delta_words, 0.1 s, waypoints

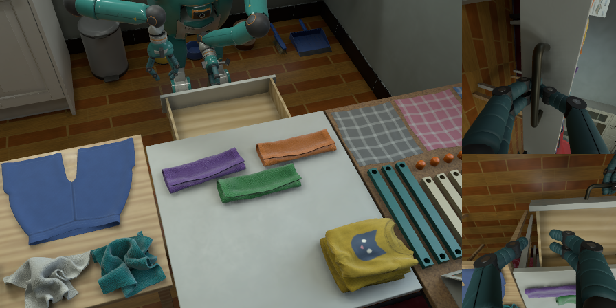R -222 1116 1225, 5 99 -16, 96 0 28, 34, tips 0 -26 145, 12 25 146, -12 25 146. L -23 1285 1337, 25 35 -90, 11 -94 -34, 0, tips 0 1 141, 12 -3 144, -12 -2 145. Base. Camera 1993, 2 79 61, 100 -2 0

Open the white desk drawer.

R away 1 close 1t500500500i500500500m500499500 L left 2 up 1 away 9 tipaway 1t500481487i500515492m500519489 B501500500
